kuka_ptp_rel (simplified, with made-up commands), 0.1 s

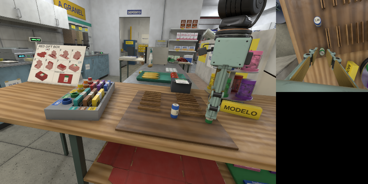R joints 48 50 80 0 50 61, 647 -676 66, 0 0 -100, 95 -32 0, 41. Torso joints 149. Camera 189 -479 275, 92 17 -34, 20 -98 4

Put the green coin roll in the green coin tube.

GRIP(0.9)
